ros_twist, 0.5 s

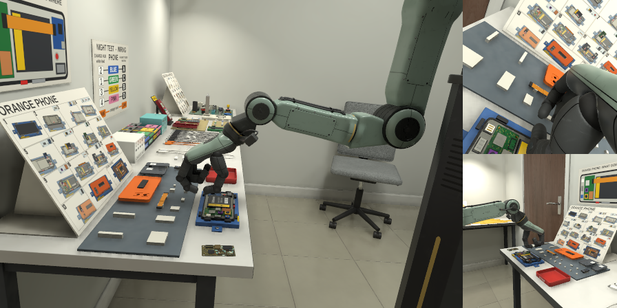R 305 428 48, 1 2 -100, 57 82 2, 2, tips 22 40 128, 24 71 130, 8 52 89, -13 48 79. Base. Camera -387 771 376, 82 -50 -27, -50 -86 8

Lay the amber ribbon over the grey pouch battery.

twist: {linear: {x: 0.126, y: 0.123, z: 0.008}, angular: {x: 0.10, y: -0.06, z: -0.03}}
gripper: {position: 0.001}
thumb: {thumb_x: 0.000, thumb_y: 0.002, thumb_z: 0.000}
index: {index_x: 0.000, index_y: 0.002, index_z: 0.002}
middle: {middle_x: 0.000, middle_y: 0.000, middle_z: 0.002}
ring: {ring_x: 0.000, ring_y: 0.000, ring_z: 0.002}
cmd_vel: {linear: {x: 0.000, y: 0.000}, angular: {z: 0.000}}
